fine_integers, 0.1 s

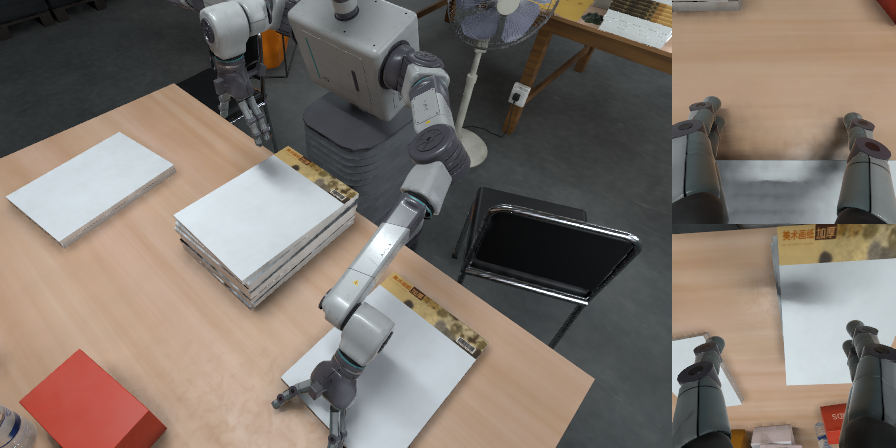R 562 65 265, 0 0 -100, 0 100 0, 126, tips 0 -75 146, 12 74 147, -12 74 147. L 889 613 22, 74 1 -67, -4 -100 -5, 126, tips 0 75 145, 12 -74 147, -12 -74 147. Camera 1014 809 878, -47 -45 -76, -70 72 1
56188,6528,26514,-10,-31394,30,12610,0,-7487,14559,1152,7361,14675,-1151,7361,14675,88896,61294,2247,-28404,831,-12601,12610,0,7514,14545,1152,-7405,14655,-1151,-7405,14655

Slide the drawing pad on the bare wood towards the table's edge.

56186,6530,26513,-9,-31404,15,12610,0,-7487,14560,1151,7360,14675,-1152,7360,14675,88778,61295,1637,-28404,835,-12594,12610,0,7514,14545,1152,-7404,14655,-1151,-7405,14655
